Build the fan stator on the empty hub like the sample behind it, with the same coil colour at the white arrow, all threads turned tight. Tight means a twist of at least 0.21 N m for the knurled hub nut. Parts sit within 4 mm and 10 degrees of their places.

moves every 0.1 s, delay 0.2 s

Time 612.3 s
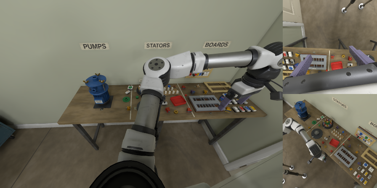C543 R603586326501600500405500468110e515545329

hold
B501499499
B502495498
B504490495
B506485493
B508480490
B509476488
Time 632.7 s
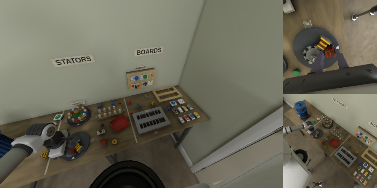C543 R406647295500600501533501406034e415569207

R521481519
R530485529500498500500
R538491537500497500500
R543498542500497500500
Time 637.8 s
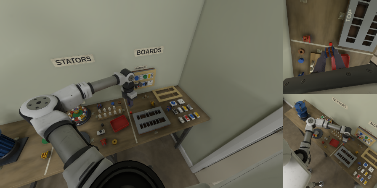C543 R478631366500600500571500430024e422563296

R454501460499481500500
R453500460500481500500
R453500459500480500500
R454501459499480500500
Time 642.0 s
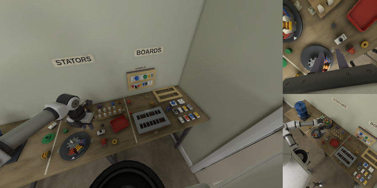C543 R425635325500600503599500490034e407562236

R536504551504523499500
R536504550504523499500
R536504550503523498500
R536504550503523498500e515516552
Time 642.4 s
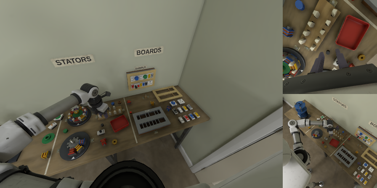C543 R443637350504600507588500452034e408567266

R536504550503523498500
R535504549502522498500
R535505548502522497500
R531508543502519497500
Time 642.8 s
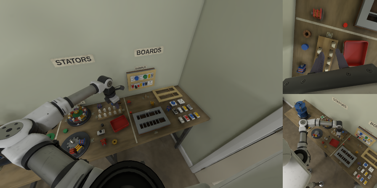C543 R456639370509599508569500428034e414572283

R525510534502515498500
R517511523502510499500
R509510512501505500500
R504507505501502500500
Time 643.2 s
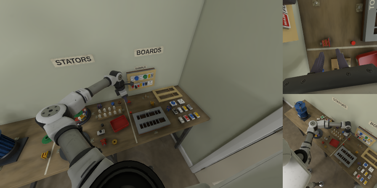C543 R470642388515599507545499411034e425577302

hold
hold
R499500500
hold
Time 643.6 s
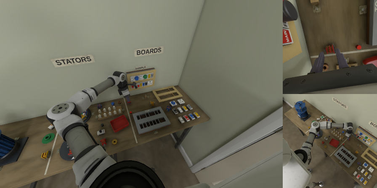C543 R473645392516598507541500409034e427580305

hold
R501506500500499500500
R503512500
R503514501500499500500
R502512501
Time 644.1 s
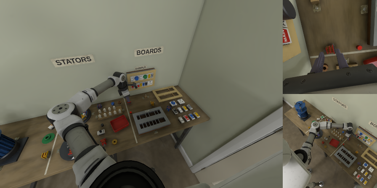C543 R473647392516598507542500409034e427580305

R501507500
hold
R500500500
hold
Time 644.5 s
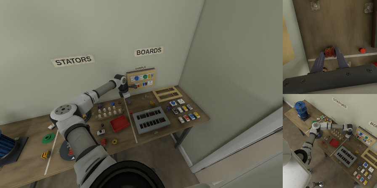C543 R474651392516598508542500409034e428582306

R500500500500500500466
hold
hold
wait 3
R500499500
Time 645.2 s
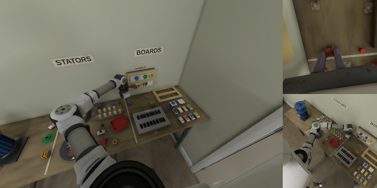C543 R474651392516598508542500409024e428582306

R499493500
R497485499
R494473497500499500500
R491465493500496500500
R484464485500490500500
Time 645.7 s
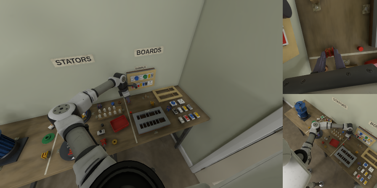C543 R473646392516598508542500409024e428581305

R477470476499483500500
R469482467500475499500
R464492459500468499500
R462498454500464500500
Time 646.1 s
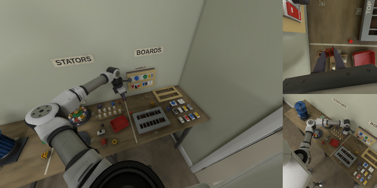C543 R465632384514599510559500420024e421572297

R461500453499463500500
R460501453499463500500
R459501452500463500500e487493443
R460501452500463500500e491494444
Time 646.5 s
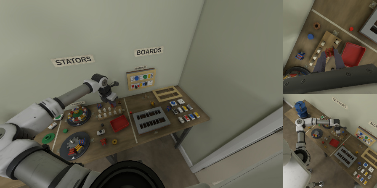C543 R448632363507598516592500462024e410567274

R460500452500463500500e496491446
R460500452499463500500e499491446
R460501451499463500500
R461502452500464500500
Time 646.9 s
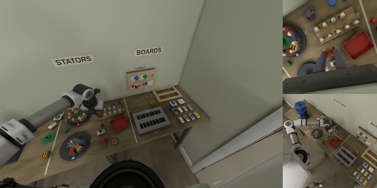C543 R428632339496598517597500524024e407563243

R464504455500466500500
R471507464499472500500
R478510473499479501500
R487510484500488501500
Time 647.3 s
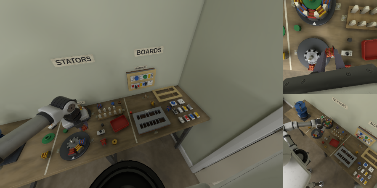C543 R414633322489598514576499564024e409561227

R494508493500495500500
R498504498
R500502500
R501500500500500500500
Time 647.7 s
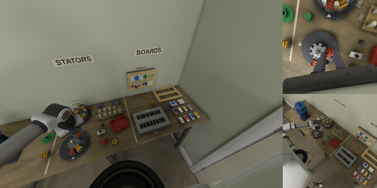C543 R410637316487598511565500576024e411562221

hold
R500501500
R500506500
R501511500
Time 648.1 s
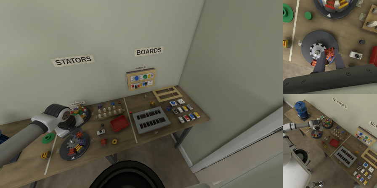C543 R410637316487598511565500576024e411562221

R501516501
R501519501500501500500
R501518500
R501514499
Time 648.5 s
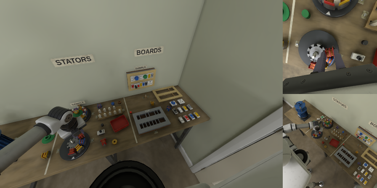C543 R410644316487598511566500575024e410565222

R501507499
R501502500
hold
hold
R501502500499500500510
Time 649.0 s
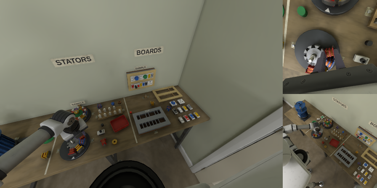C543 R410647316487598511566500575024e409567222

hold
hold
hold
hold
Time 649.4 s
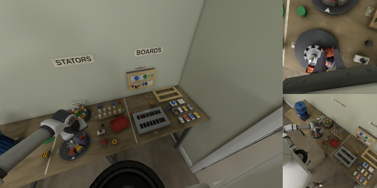C543 R410648316486599511566501575028e409567223

hold
R500497500
R500490500
R503482502
R510476507500502499500
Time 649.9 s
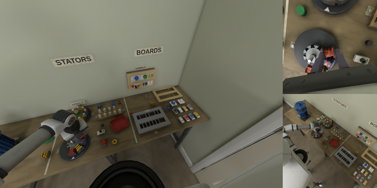C543 R410647316487599511566501575034e409566223

R521477513500504499500
R532482521499506499500
R542489528498509499500
R549497532498510498500
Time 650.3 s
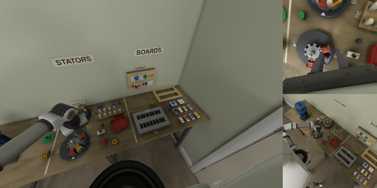C543 R415638319488599511568500573034e409562225

R553502534499511498500
R554503534499511498500
R555502534498511499500
R554502534498511499500
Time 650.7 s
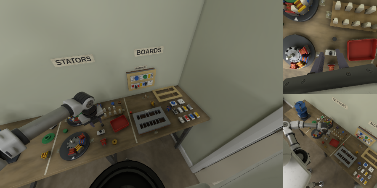C543 R438636334492599510579500561034e407561251

R554503534498511498500
R554503534498511498500
R554502534498511499500e521510558
R554502534499511499500
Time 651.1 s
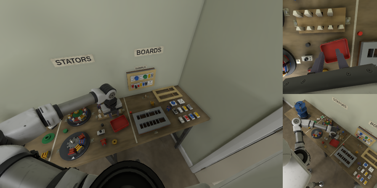C543 R459637348495600508587501549034e410562271

R554503534499511499500
R553503534498511499500
R553502534498510499500
R553502534498510499500
